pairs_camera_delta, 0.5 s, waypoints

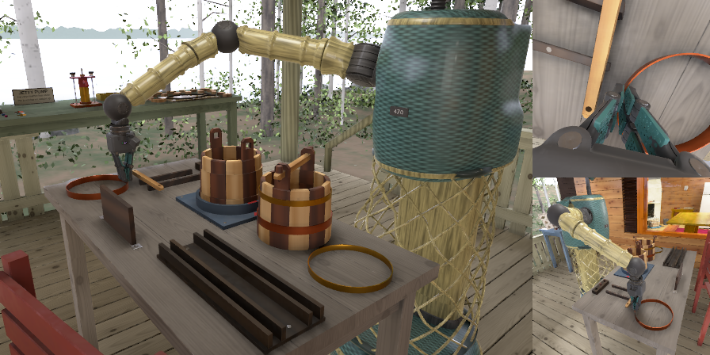R -480 -8 1454, 0 95 31, -78 20 -59, 5. Base. Camera 1271, 1 -95 -32

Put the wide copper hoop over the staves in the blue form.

position x=+4 y=-45 z=-18 rotation rx=+0.0 ry=+0.0 rz=+0.1 grip=-5 | base forward=+0 left=+0 turn_left=+0.0
